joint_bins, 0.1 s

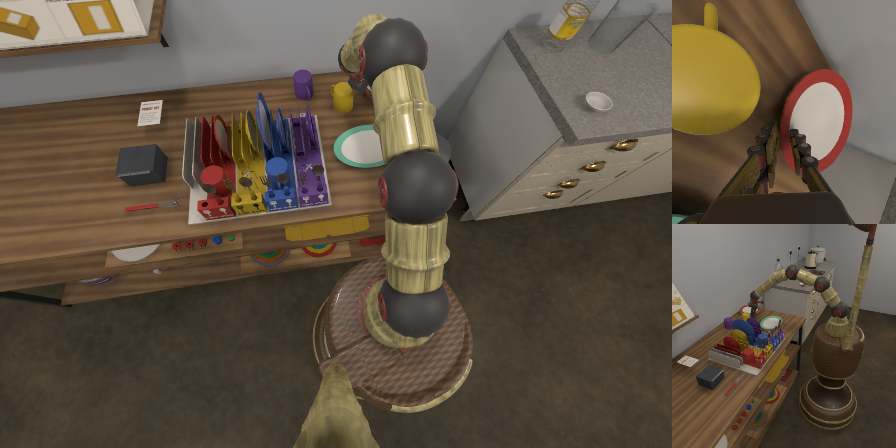R joints 18 42 23 66 -46 32 -10, 784 -353 47, 26 -49 -83, 39 -74 55, 18. Torso joints 126. Base. Camera 33 162 834, 36 -17 -92, -44 -90 0

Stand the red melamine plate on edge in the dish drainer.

128 128 128 128 128 128 128 0 128 128 128 128
